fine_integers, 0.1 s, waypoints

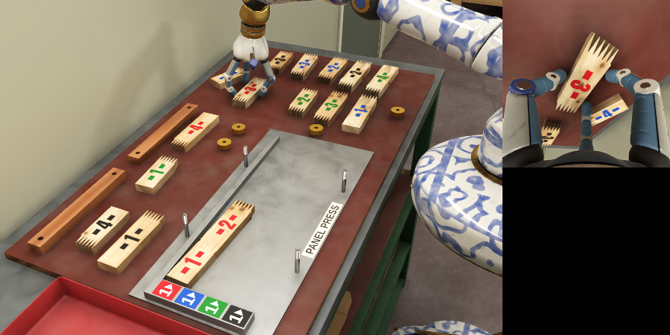R 711 -208 37, 14 0 -99, 99 -1 14, 67, tips 0 -42 146, 35 20 146, -36 21 146. Base. Camera 100 963 722, 38 -72 -58, -90 -44 -3
71129,-20768,3710,21569,21395,1441,6722,0,-4216,14646,3550,2045,14615,-3596,2111,14645,0,0,0

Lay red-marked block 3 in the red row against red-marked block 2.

70066,-20827,3412,21736,21560,1131,6806,0,-4271,14666,3579,2052,14619,-3562,2176,14649,2,20,9
